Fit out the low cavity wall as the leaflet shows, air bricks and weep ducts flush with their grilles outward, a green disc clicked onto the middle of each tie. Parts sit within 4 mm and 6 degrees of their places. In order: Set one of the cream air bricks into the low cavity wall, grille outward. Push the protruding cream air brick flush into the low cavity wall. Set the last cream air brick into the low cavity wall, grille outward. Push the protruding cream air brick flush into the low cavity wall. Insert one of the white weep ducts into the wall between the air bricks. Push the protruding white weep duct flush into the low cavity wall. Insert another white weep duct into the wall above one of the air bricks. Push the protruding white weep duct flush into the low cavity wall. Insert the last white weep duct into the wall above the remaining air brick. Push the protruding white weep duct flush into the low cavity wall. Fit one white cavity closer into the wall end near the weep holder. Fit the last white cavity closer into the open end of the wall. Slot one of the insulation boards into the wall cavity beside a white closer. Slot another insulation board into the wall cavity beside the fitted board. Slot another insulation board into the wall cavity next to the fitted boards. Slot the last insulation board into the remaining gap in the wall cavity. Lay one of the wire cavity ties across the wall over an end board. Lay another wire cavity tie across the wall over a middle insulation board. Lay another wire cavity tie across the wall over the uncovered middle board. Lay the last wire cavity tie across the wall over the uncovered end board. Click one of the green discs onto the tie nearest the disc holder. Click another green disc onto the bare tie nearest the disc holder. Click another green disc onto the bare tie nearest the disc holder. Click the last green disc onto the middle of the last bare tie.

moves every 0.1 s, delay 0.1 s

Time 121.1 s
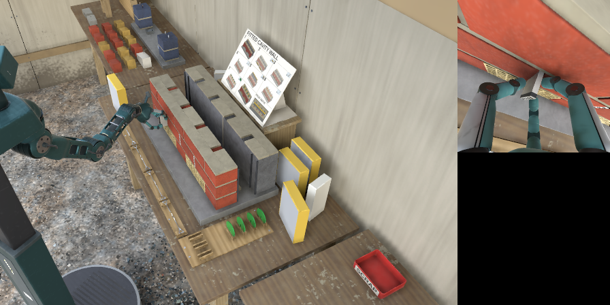C542 R422824666567567533545499411033t500475652i521512653m477513652e366786571

Ri508505501
Ri509505499m501500500
R502500500i509505498
R492500495
R481499489
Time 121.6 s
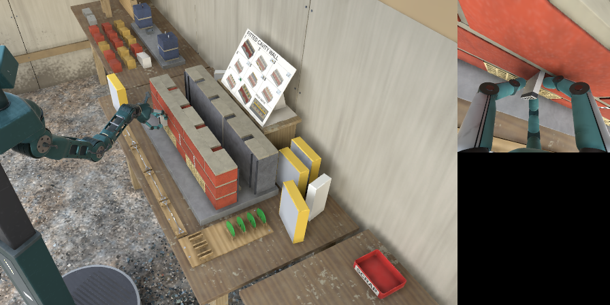C542 R421825666567567532545499410038t500475652i527516651m478513652e365788570

R473501485i500500501
R474500487i494497501
R481506495t500499500i493496501
R489512504
R493515508
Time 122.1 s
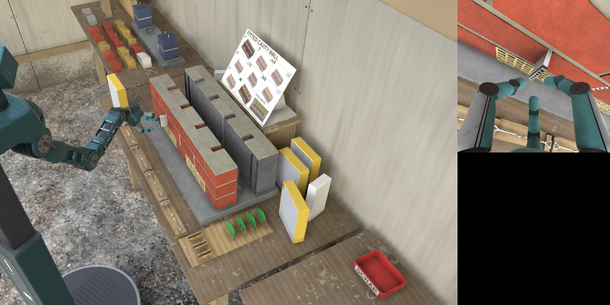C542 R410826661567567533545499411036t500475652i524514652m478513652e359794565

R495513509
R503508509
R512503509
R519500509
R520500510i499500500
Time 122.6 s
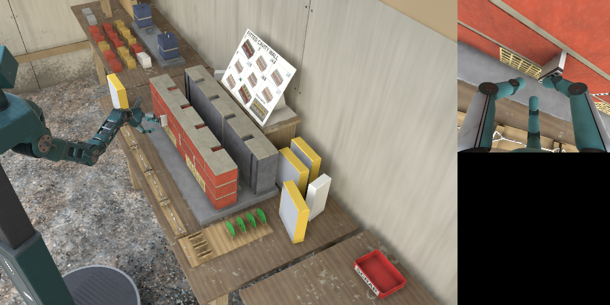C542 R413831667567567532545499410035t500474652i523513652m478513652e361789570

R521500510
R519499509
R512499505
hold
Ri502501501
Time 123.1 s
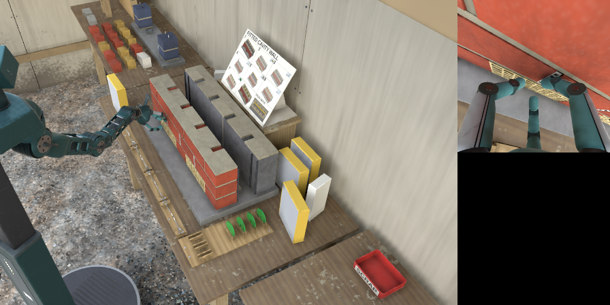C542 R420831670567567532545499410033t500474652i520512651m478513652e366783575

Ri504502502
Ri505503503
Ri507504504
R493498497t500494500i507504500m495503500
R481495491t500489500i513508499m490506500
R476489481t500484500i515509498m486508500
